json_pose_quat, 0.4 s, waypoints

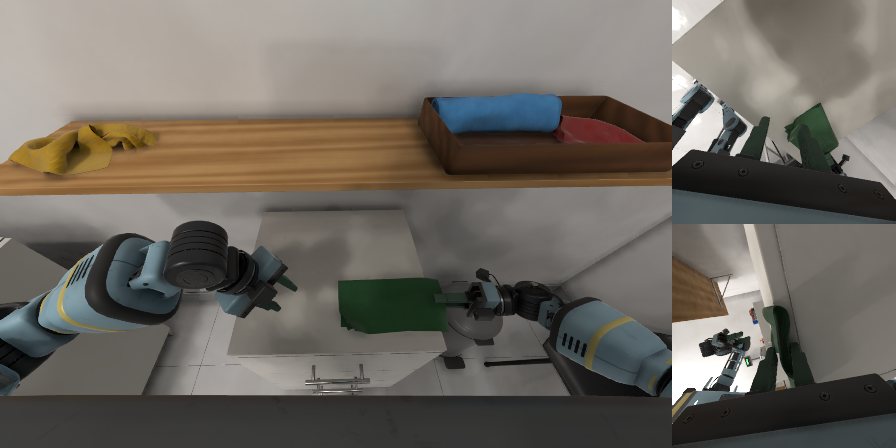R 421 -263 754, 8 97 -21, 0 -21 -98, 20. L 382 110 875, 13 -36 -92, 69 -64 34, 40. Base. Head 0 49. Camera 186 0 1324, 66 0 -75, 0 -100 0
{"right": {"position": [0.421, -0.263, 0.754], "rotation": [0.628, -0.777, 0.025, -0.032], "gripper": 0.020}, "left": {"position": [0.382, 0.110, 0.875], "rotation": [0.194, 0.905, 0.378, -0.010], "gripper": 0.040}, "base": [0.000, 0.000, 0.000], "head": [0.002, 0.851]}

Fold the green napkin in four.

{"right": {"gripper": 0.014}, "head": [0.002, 0.849]}
